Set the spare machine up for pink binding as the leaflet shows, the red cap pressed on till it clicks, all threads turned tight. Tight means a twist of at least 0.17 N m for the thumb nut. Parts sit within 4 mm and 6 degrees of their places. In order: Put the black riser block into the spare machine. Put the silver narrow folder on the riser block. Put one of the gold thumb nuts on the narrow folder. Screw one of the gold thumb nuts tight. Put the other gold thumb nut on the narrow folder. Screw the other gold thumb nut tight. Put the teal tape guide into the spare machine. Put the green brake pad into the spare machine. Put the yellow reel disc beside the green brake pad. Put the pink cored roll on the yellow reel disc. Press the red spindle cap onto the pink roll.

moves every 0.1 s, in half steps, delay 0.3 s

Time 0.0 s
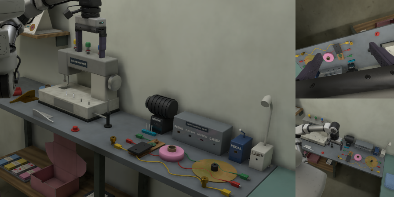C519 R451566579500600500425499567110e374539618

hold
E510496
E535487
E569474
E600462
E618455
E618454
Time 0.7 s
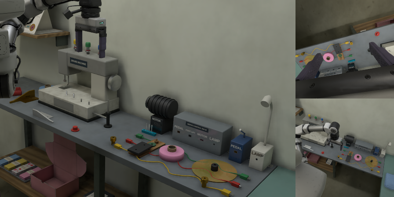C519 R451566579500600500425499567110e374539618

E600461
E567474
hold
hold
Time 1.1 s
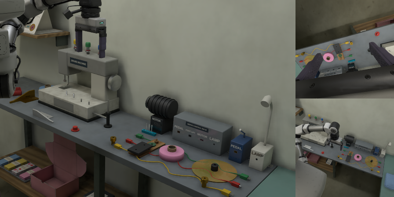C519 R451566579500600500425500567110e374539618

hold
hold
hold
hold
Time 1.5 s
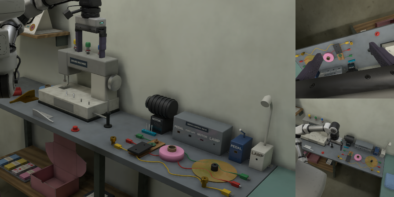C519 R451566579500600500425500567110e374539618

E499500
E487503
E462507
E429514
E396520
E371525
E357528
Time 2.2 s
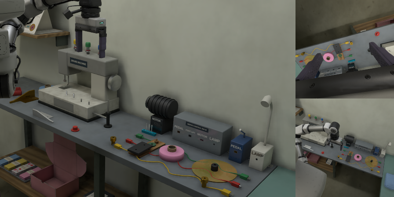C519 R451566579500600500425500567110e374539618

E356528
E369525
E394520
E430514
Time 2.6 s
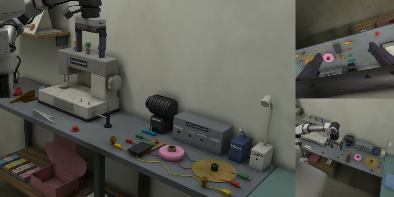C519 R451566579500600500425500567110e374539618

hold
hold
hold
hold
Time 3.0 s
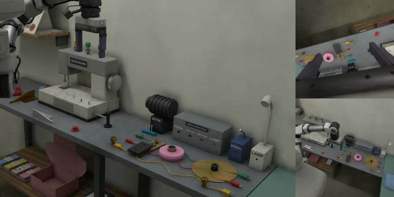C519 R451566579500600500425500567110e374539618

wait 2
R502502501
R508516502
R519536503
R533564506501500498500
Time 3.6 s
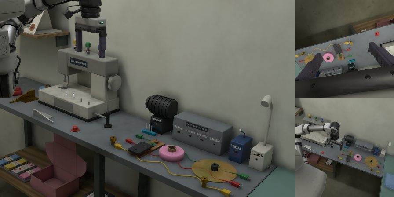C519 R451566579500600500425500567110e374539618

R545586510504498497492
R555600511506498494500
R560606511506498492483e536530512
R564606511506498492500e542528511
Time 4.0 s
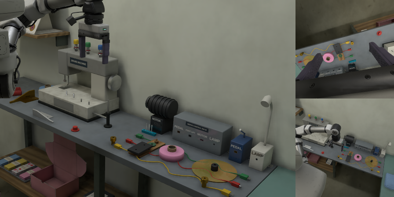C519 R454573580500600501425500567110e377542619

R566606512508496493474
R566606512509496491500
R566608512509496491493
R565608514506498492500
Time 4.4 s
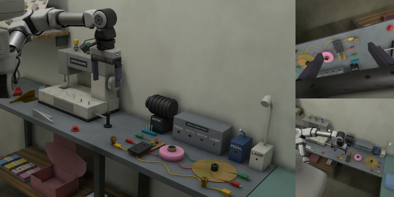C519 R467595583504600505424500565097e384549622

R562608515506498492500
R560610516506496492500
R555610516506496494500
R549604515505498496500
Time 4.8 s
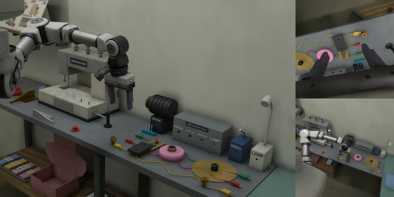C519 R481618585508599511422499563077e396557624

R543594513
R532572512502500496500
R519548510
R509524505
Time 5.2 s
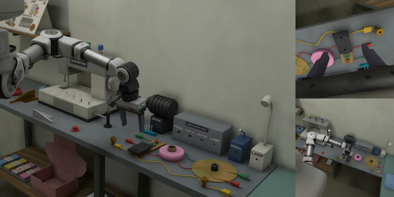C519 R492641589512598515421500562077e407568624

hold
R502500501
hold
hold
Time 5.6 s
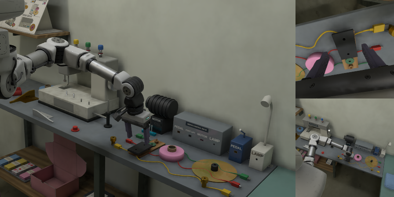C519 R497653591513598516421500562077e411574623

hold
R503512506502498501500
R507526513
R508536515502498501500
R507536513
R506530510
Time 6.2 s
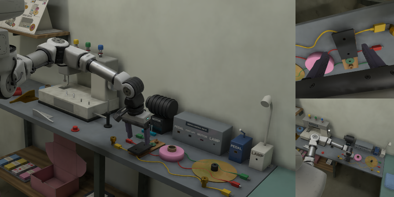C519 R497653591513598517421500561077e411574623

R503524506500498500494
R501514503
R500508500
R500502500
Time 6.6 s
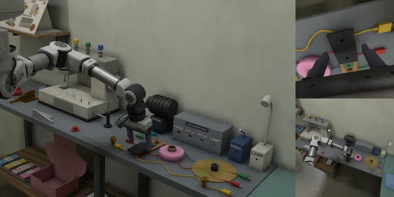C519 R499661594512598518420499560077e413578623

R500500500500502500494
hold
R500500500500500500494
hold
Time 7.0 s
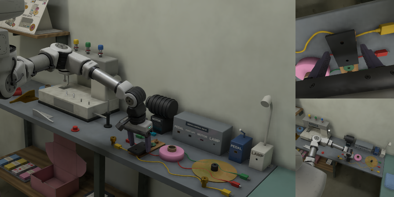C519 R499663594512598518420499560071e413579622

R500500500500500500494
hold
R500500500500500500494
hold
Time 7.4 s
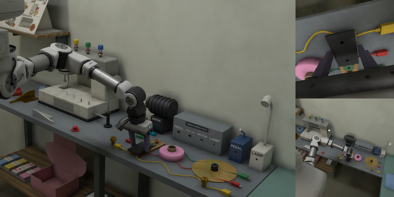C519 R499663594512598518420499560059e413579622

R500498500
R500486500
R498470499500496500500
R491454486500480500500e501482498
R484444471500464500500
R474434455500452500500
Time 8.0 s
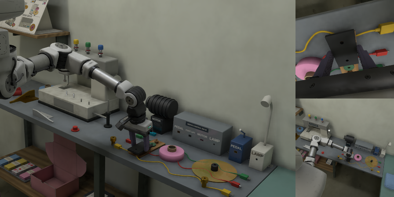C519 R499662594512598518420499560055e413579623

R468430445499444502500
R469434443501446503500
R473444448501452503500
R479460462500464500500
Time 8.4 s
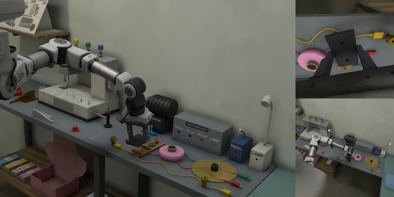C519 R496650589508598520408500540055e414573622

R485472476500476500500
R493486487
hold
hold
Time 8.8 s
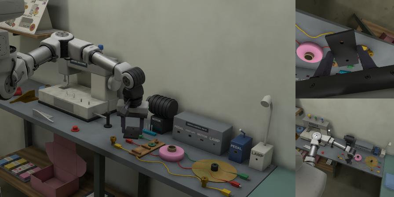C519 R490638578501598522400499507055e417566619

hold
B501502502
B504506510
B509513521
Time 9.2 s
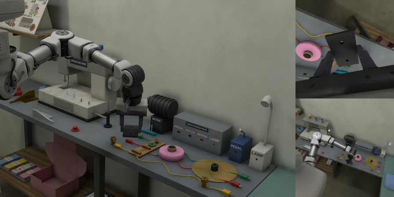C519 R489637576500598522400499502055e418565619

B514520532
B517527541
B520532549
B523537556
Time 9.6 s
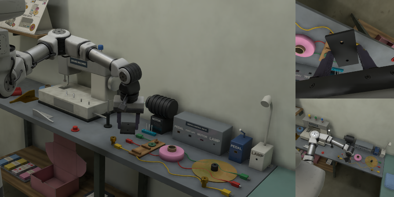C519 R485637586499598522400499498055e414565624

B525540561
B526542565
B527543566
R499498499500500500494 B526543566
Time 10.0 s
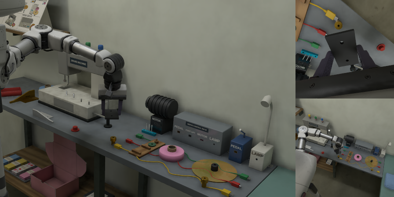C519 R464637623496598521401499483055e390565648

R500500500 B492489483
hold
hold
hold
